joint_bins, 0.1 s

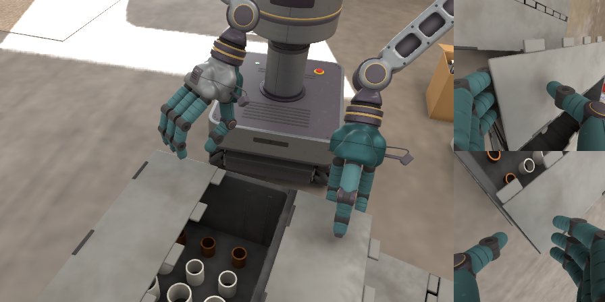R joints 13 75 16 98 60 -50 -39, 746 -171 541, 38 -26 -89, 66 -60 46, 90, tips 0 -60 232, 37 58 235, 0 58 235, -37 58 235. L joints 45 90 39 85 22 -38 80, 868 230 484, 64 -2 -76, 75 -16 64, 70, tips 0 50 232, 37 -49 235, 0 -48 235, -37 -48 235. Torso joints 25. Camera 1496 85 1213, -73 -16 -66, -23 97 2

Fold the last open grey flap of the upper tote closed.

132 121 127 134 128 133 125 155 128 123 128 128 132 128 128 133 128 128 133 128 124 121 125 134 135 126 123 89 128 128 128 128 128 128 128 128 128 128 128 128 128
